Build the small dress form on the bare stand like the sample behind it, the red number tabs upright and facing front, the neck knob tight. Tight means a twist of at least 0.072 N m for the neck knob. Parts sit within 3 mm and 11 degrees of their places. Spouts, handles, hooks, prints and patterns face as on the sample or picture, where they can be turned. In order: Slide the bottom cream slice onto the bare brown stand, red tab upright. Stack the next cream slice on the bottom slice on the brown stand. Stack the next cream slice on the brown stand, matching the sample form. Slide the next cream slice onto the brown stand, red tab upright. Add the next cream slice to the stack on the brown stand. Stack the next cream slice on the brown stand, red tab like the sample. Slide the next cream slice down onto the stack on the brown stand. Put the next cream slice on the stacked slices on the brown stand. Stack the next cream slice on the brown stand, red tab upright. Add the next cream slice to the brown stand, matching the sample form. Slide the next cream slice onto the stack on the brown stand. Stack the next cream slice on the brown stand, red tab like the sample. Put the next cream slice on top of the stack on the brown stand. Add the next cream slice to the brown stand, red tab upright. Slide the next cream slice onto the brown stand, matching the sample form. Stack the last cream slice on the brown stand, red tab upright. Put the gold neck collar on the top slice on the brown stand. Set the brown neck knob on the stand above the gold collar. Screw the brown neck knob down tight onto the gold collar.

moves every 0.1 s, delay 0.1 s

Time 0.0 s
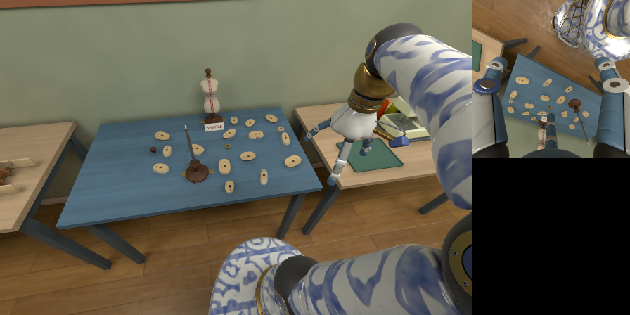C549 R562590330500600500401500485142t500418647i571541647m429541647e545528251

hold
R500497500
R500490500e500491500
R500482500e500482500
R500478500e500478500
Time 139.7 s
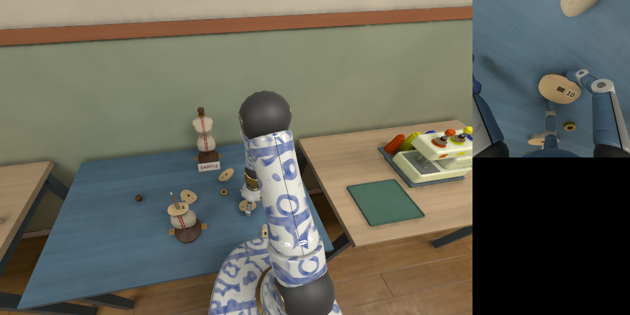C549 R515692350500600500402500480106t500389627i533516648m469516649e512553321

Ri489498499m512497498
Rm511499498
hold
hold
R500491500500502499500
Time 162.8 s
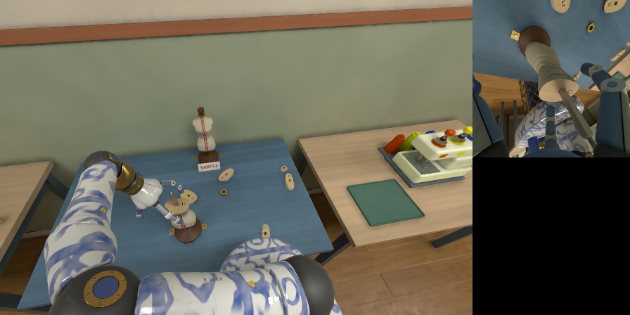C549 R446645322542591504590458515142t500389627i555531648m446530648e459570250

hold
Rm500501499
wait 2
Re504492505
Re511480513
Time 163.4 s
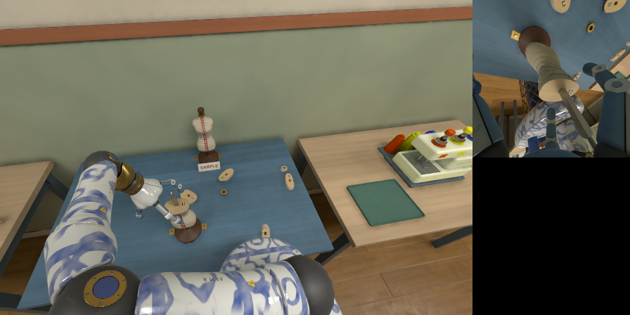C549 R446645322542591503590458515142t500389627i555532647m445532647e459569251

R501500500e515473520
Re517472523
Re517475525
Re517479525
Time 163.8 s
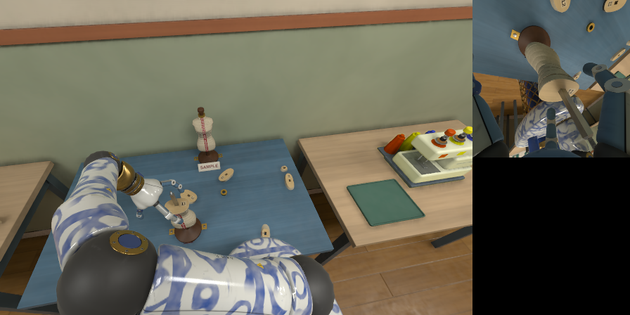C549 R446645322542591503589458515142t500389627i555532647m445532647e466557261

Re517481526
Re517484526
R499499499e516487525
Re515490525
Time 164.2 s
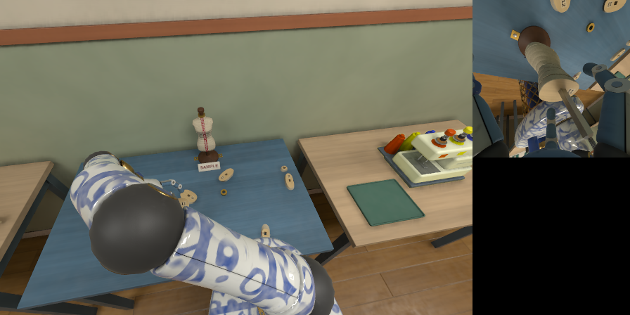C549 R446645322542591504589458515142t500389627i555532647m445532647e473550272

Re511493519
hold
hold
hold
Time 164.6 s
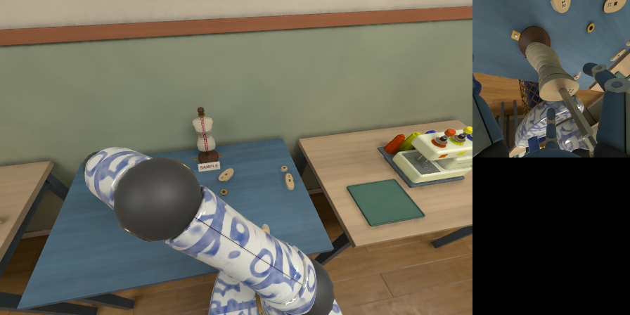C549 R446644322542591504590458514142t500389627i555532647m445532647e476548276

R491491499
R479483498
R466483498500495502500
R457487502499490505500
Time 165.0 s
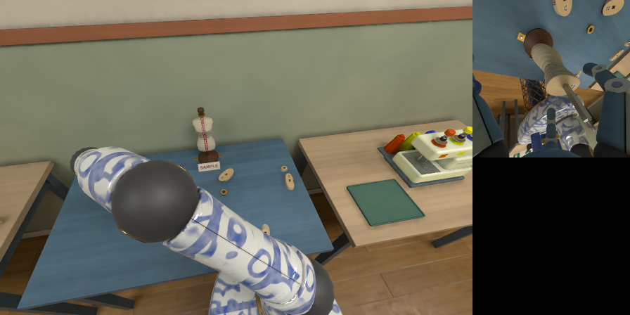C549 R437639322541591505590459517142t500389627i555532647m445532647e474551276

R456495513498487507500
R459503524498485508500
R469514533498483509500
R482523536497483509500
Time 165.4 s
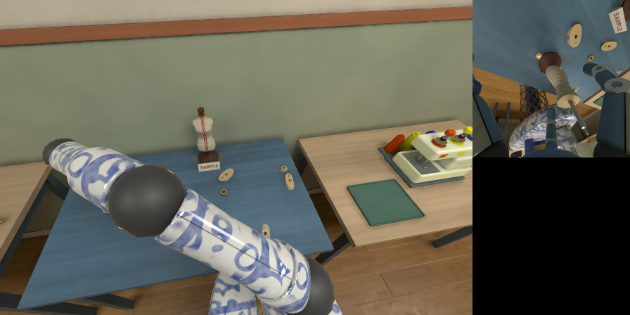C549 R420640331529595510587469538142t500389627i555532647m445532647e468559283

R498530536497483508500
R510536534497483508500
R521538529496483509500
R527537524495483508500
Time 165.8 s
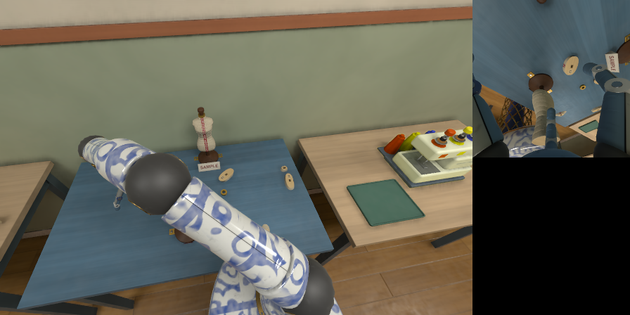C549 R422655345516598510578482560142t500389627i555532647m445532647e471561292

R531537520495483507500
R531538517495484507500
R532538515494484507500
R530538512494485506500
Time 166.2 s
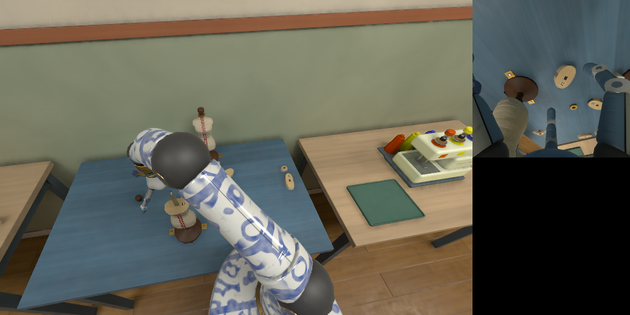C549 R435672353504600504561494579142t500389627i555532647m445532647e478560304

R522533508496489504500
R513526504498494502500
R506514502
hold
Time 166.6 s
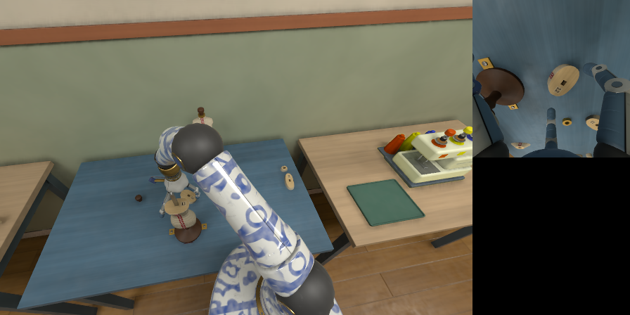C549 R442683355500600500552500585142t500389627i555532647m445532647e481564311

hold
hold
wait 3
R500510500500501500500
R500520500
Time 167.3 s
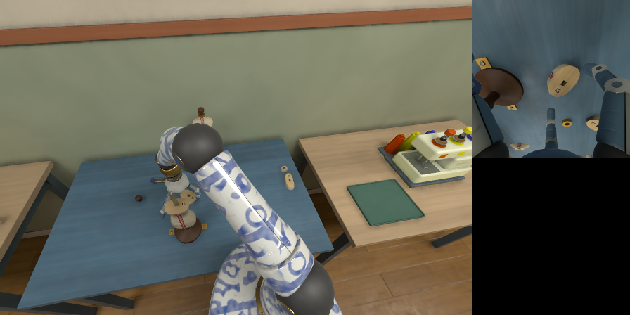C549 R442685355500600500553500585142t500389627i555532647m445532647e480565312

R500520501
R500514500
R501507500
R500502500
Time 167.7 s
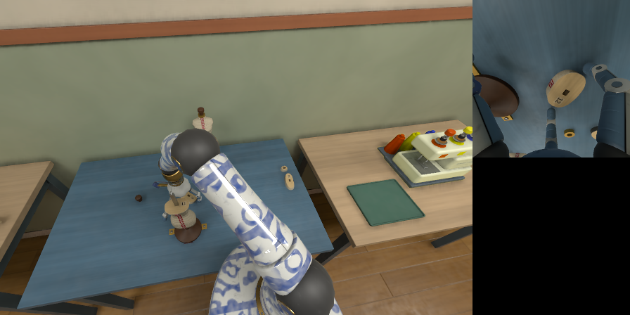C549 R442692355500600500553500585142t500389627i555532647m445532647e479569314

hold
hold
Ri492495500m508495500
Ri484491501m516491501
Ri484491500
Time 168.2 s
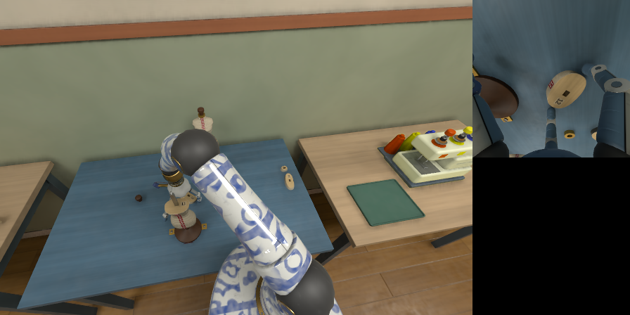C549 R442692355500600500553500585134t500389627i549528647m451528647e479569314

Ri486492500m513493501
Ri483493499m515494500
Ri483495499m516495499
Ri484497499
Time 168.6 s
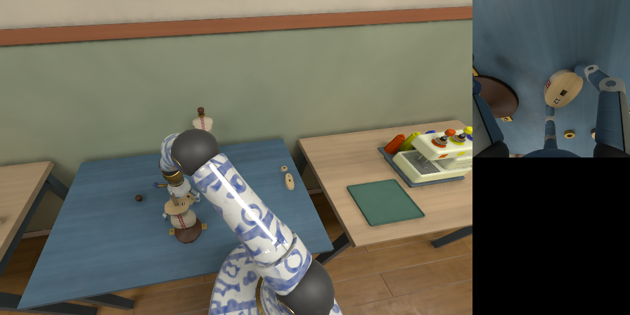C549 R442692355500600500553500585128t500389627i546522648m453523648e479569314

Ri485498499
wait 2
R498487499500499500500
R495473497500497500500
R492461493500493500500
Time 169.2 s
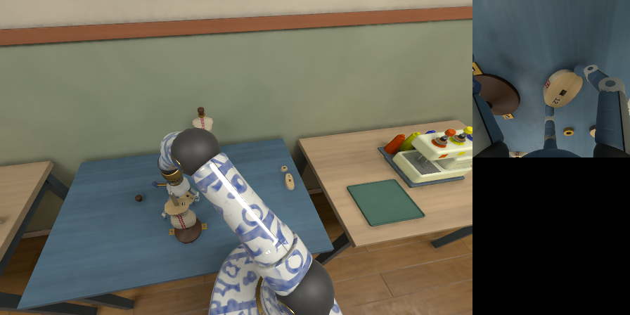C549 R441686355500600500551500586128t500389627i546522648m453523648e480566312

R488455490500489500500
R487451488500487500500
R488451486500487500500
R492451485499488500500
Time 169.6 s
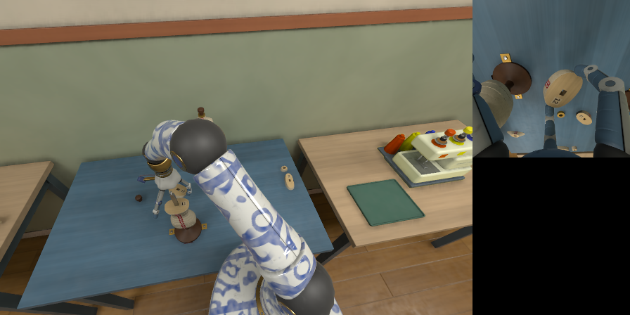C549 R435665349500600501535499594128t500389627i546522648m453523648e484555304

R497450484499488500500
R504451485499488500500
R509451485500487500500
R515452485500487499500
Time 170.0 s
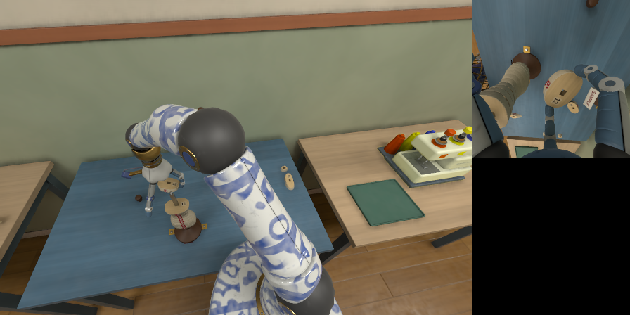C549 R436644343499600500516500599128t500389627i546522648m453523648e493544296

R520453485499487499500
R523455486499488499500
R525457485499488500500
R527460481499487500500
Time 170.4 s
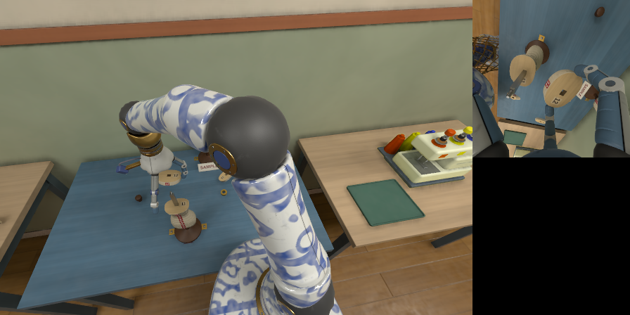C549 R446624336499600500497500600128t500389627i546522648m453523648e506534286

R528465479499488499500
R524477479500492499500
R517489480500496499500
R508496488
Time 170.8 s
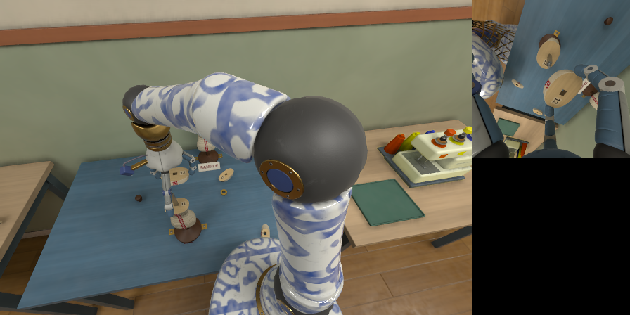C549 R456613327499600500484499599128t500389627i546522648m453523648e517529276

hold
R500501500
hold
R501500500
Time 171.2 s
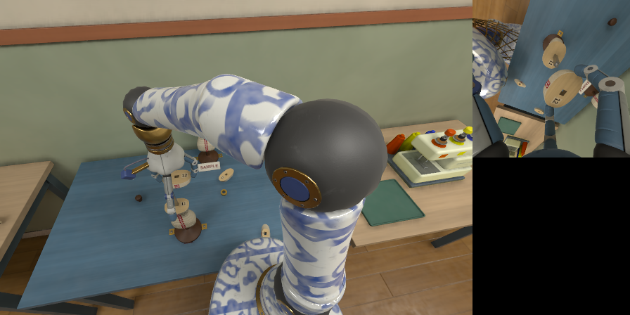C549 R457613325500600500484500599128t500389627i546522648m453523648e517529276

hold
hold
hold
R494501492501500500500
R488502484502500500500
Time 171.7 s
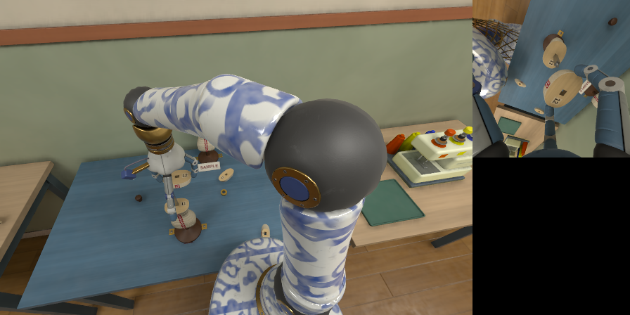C549 R456613324500600500484500599128t500389627i546522648m453523648e517529275

R487504483502500500500
R490506487
R495508492501500500500
R498509496
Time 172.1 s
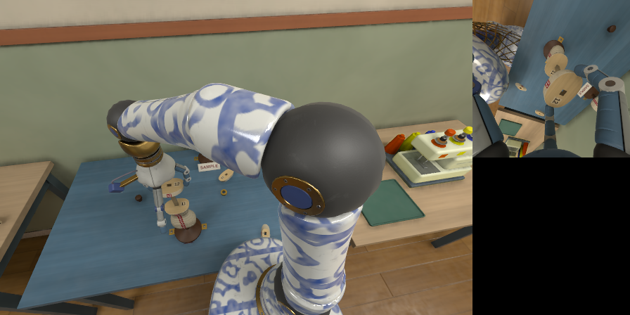C549 R451616319500600503484497599128t500389627i546522648m453523648e516529274

R499508499
R500508500
R501508500
R501506500
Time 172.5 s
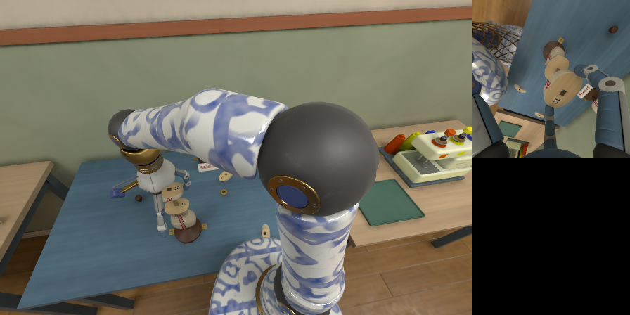C549 R451620318500600503484497599128t500389627i546522648m453523648e515529275

R500503500
hold
R500500500
hold
R500501500
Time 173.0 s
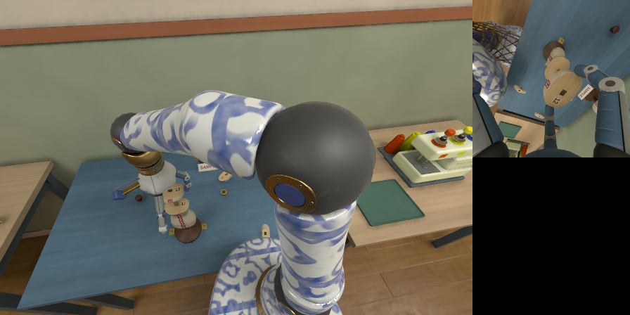C549 R451621318500600503484497599128t500389627i546522648m453523648e515529275

R500505500
R500511500
R500518500
R500523500
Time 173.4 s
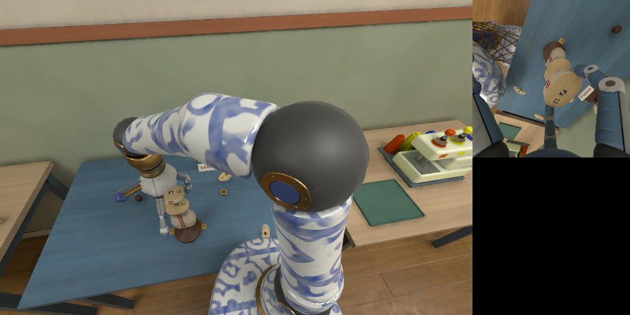C549 R451625318500600503484497599128t500389627i546522648m453523648e514529277

R500528500
R501532500
R500525500
R500516500
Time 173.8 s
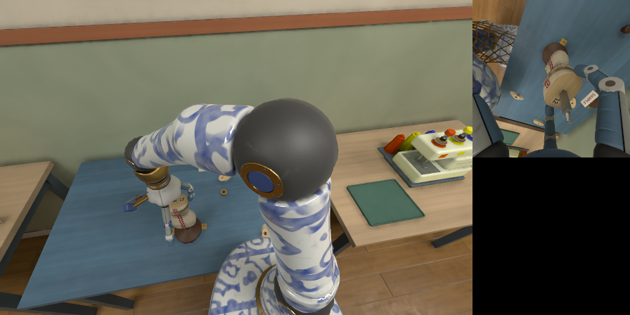C549 R451638318500600503484497599128t500389627i546522648m453523648e509531280

R501507500
hold
R500501500
hold
Ri510506500m491505500
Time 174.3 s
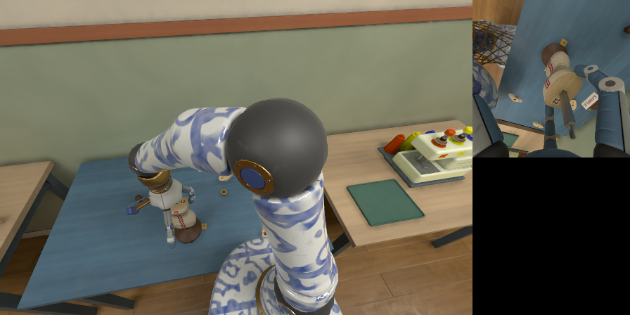C549 R451640318500600503484497599128t500389627i546522648m453523648e508532281

Ri516509498m486508499
Ri516509498m484509498
Ri513509498m487509498
Ri504505499m496505499
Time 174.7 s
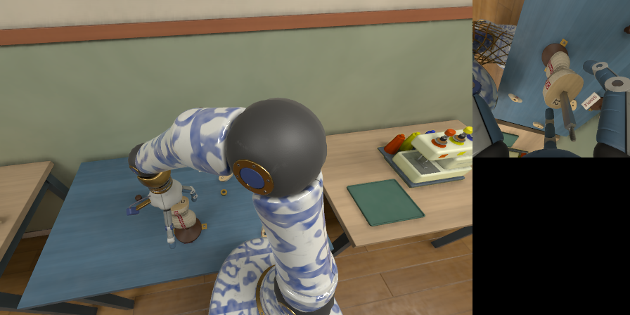C549 R451640318500600503484497599142t500389627i562531646m438531646e508532281

Ri499503500m501503500
Rm503501500
Ri497500500m503500500
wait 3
R502490490
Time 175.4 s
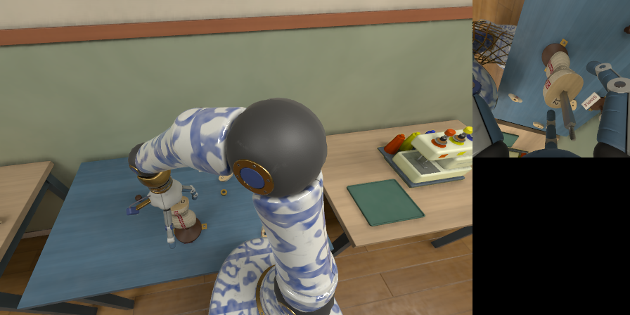C549 R451640318500600503484497599142t500389627i560534646m440534646e508532281

R504481482500499500500
R506477488500497500500
R507478504499494500500
R508487528499492500500
